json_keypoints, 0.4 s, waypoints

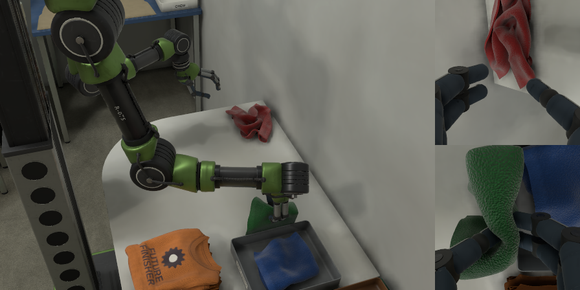R 492 -290 120, 0 7 -100, 0 -100 -7, 6, tips 0 -11 143, 12 11 144, -12 12 145. L 489 306 156, 72 -20 -67, -65 17 -74, 39, tips 0 28 146, 12 -27 147, -12 -28 147. Base. Camera 61 -1103 1152, 23 72 -65, 95 -30 0
{"right": {"points": [491.6, -298.2, 239.2, 491.7, -277.4, 120.3, 491.7, -303.2, 118.7], "thumb": [0.0, -11.2, 142.6], "index": [11.5, 11.5, 144.2], "middle": [-11.5, 12.0, 144.5]}, "left": {"points": [402.6, 330.1, 235.8, 469.6, 311.4, 133.7, 507.6, 301.5, 177.4], "thumb": [0.0, 28.4, 146.1], "index": [11.5, -27.3, 146.9], "middle": [-11.5, -27.7, 146.6]}, "base": [0.0, 0.0, 0.000]}

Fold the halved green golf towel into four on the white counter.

{"right": {"points": [492.4, -341.0, 229.6, 491.9, -316.3, 111.7, 491.9, -336.3, 109.3], "thumb": [0.0, 13.8, 128.5], "index": [11.5, -6.4, 135.8], "middle": [-11.5, -6.8, 135.9]}, "left": {"points": [402.5, 330.2, 235.7, 469.4, 311.5, 133.5, 507.6, 301.7, 177.3], "thumb": [0.0, 28.5, 146.0], "index": [11.5, -27.0, 146.9], "middle": [-11.5, -27.2, 146.5]}}
